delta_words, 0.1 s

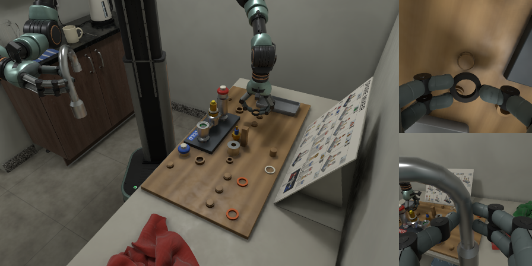R -351 350 638, 97 17 -18, -18 0 -98, 13, tips 0 -15 144, 12 15 145, -12 14 145. L 203 653 911, 0 100 0, -96 0 29, 27, tips 0 24 130, 12 -21 131, -12 -21 131. Base. Camera 717, -2 64 77, 100 3 0

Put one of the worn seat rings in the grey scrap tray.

R near 1 tipaway 0 close 13t500531482i500470483m500470484 L right 10 up 3 away 11 cw 1 close 15t500492496i500506497m500506497 B500500500
